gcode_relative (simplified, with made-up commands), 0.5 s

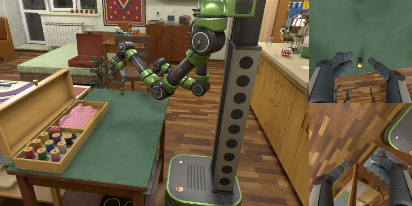R 399 -406 708, 0 0 -100, -67 74 -1, 50, tips 0 -34 146, 12 32 147, -12 33 147. L 588 -94 870, 0 1 -100, 96 -27 -1, 36, tips 0 27 145, 12 -27 146, -12 -26 147. Base. Camera 172 1264 1371, 12 -90 -42, -99 -14 1

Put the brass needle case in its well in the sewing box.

T1 G91 G1 X0.0 Y0.0 Z0.0 A0.0 B0.0 C0.0 S50.0
T2 G91 G1 X-6.1 Y-39.3 Z-18.0 A-0.1 B0.1 C-2.9 S36.3
